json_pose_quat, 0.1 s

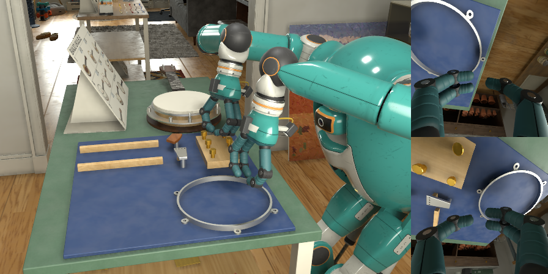R 501 60 124, 27 18 -95, -38 92 7, 18, tips 0 -18 129, 12 17 130, -12 17 130. L 512 290 121, 25 3 -97, -10 99 0, 18, tips 0 18 130, 12 -17 130, -12 -17 131. Base. Camera 813 1023 568, -26 -88 -41, -96 28 0
{"right": {"position": [0.501, 0.060, 0.124], "rotation": [0.150, -0.188, 0.969, 0.063], "gripper": 0.018, "thumb": [0.000, -0.018, 0.129], "index": [0.012, 0.017, 0.130], "middle": [-0.012, 0.017, 0.130]}, "left": {"position": [0.512, 0.290, 0.121], "rotation": [0.128, -0.051, 0.990, 0.008], "gripper": 0.018, "thumb": [0.000, 0.018, 0.130], "index": [0.012, -0.017, 0.130], "middle": [-0.012, -0.017, 0.131]}, "base": [0.000, 0.000, 0.000]}

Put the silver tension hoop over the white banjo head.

{"right": {"position": [0.503, 0.061, 0.120], "rotation": [0.140, -0.179, 0.972, 0.060], "thumb": [0.000, -0.019, 0.129], "index": [0.012, 0.017, 0.131]}, "left": {"position": [0.512, 0.290, 0.115], "rotation": [0.116, -0.051, 0.992, 0.007], "thumb": [0.000, 0.019, 0.130], "middle": [-0.012, -0.016, 0.130]}}
